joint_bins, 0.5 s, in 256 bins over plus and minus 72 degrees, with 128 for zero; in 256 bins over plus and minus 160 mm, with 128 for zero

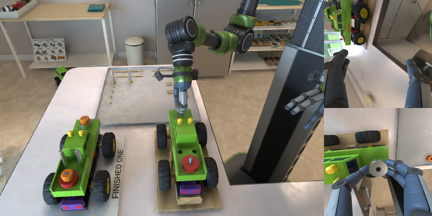R joints -3 9 107 29 -89 135, 536 -144 1094, -2 -2 -100, -58 -82 3, 34, tips 0 -26 145, 12 24 146, -12 24 146. L joints -21 -40 145 0 -100 1, 298 141 1100, 65 -24 -72, -68 25 -69, 126, tips 0 75 145, 12 -74 147, -12 -74 147. Torso joints 831. Base. Camera 965 287 1567, -49 -61 -63, -78 63 0

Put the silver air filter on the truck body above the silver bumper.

128 126 123 128 134 125 38 128 128 128 128 128 128 128 128 128 128 128 128 128 128 128 255 128 128 128 128 128 128 128 128 128 128 128 128 128
